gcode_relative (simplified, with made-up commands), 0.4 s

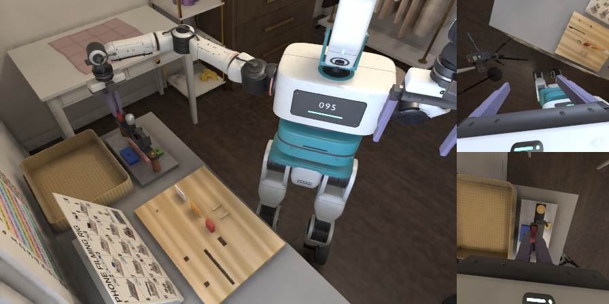R 141 -771 215, 0 0 -100, -85 52 0, 13. L 325 183 536, 0 0 -100, 0 -100 0, 128. Base. Camera 915 -40 1052, -63 -22 -75, -32 95 -1

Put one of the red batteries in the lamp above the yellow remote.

T1 G91 G1 X0.0 Y0.0 Z-8.8 A0.0 B0.0 C0.0 S9.3
